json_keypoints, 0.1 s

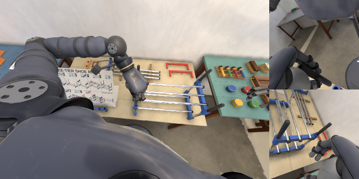R 471 -400 342, 0 0 -100, 42 91 0, 36, tips 15 21 124, 24 72 126, 6 72 125, -10 40 66, -21 39 60. L 262 92 339, -10 -13 -99, 41 90 -16, 8, tips 15 -33 124, 24 -55 125, 6 -57 125, -10 -43 56, -22 -42 51. Base. Head 25 63. Camera 107 27 749, 41 19 -89, 42 -91 0
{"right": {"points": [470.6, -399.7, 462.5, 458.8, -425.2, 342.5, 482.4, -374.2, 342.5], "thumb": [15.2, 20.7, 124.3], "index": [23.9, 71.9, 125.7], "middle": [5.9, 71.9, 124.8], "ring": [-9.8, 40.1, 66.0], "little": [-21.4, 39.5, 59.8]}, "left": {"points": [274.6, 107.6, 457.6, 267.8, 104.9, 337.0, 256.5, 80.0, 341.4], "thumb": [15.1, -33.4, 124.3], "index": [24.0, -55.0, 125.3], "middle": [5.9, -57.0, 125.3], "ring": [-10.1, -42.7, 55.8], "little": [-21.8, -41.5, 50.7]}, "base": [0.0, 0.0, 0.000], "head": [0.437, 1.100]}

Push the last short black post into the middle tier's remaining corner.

{"right": {"points": [470.7, -399.8, 462.4, 459.0, -425.2, 342.4, 482.4, -374.4, 342.4], "thumb": [14.8, 20.3, 124.3], "index": [24.0, 71.8, 125.7], "middle": [5.4, 71.9, 124.8], "ring": [-9.8, 40.1, 65.9], "little": [-20.8, 39.6, 59.0]}, "left": {"points": [272.0, 104.7, 440.4, 265.7, 101.3, 320.2, 257.6, 83.2, 322.8], "thumb": [15.3, -44.7, 121.1], "index": [22.8, -49.9, 123.5], "middle": [5.6, -51.6, 123.3], "ring": [-10.3, -42.9, 55.5], "little": [-21.0, -40.7, 51.5]}}
